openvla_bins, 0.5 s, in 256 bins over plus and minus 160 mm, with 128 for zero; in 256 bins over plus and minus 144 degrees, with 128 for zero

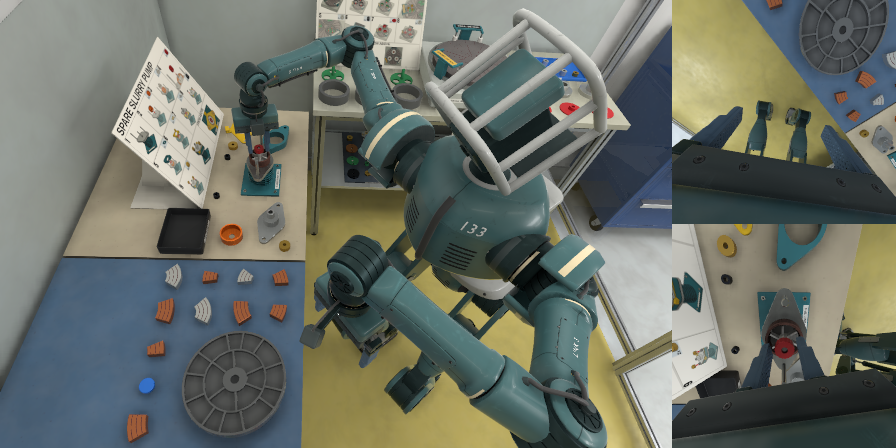R -212 -210 1105, -7 61 79, 96 -17 21, 34. L 11 180 677, -8 61 79, -61 -66 45, 110. Base. Camera 889, 8 -61 -79

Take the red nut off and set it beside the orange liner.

128 128 128 123 163 173 80 128 128 128 128 128 128 255 128 128 128
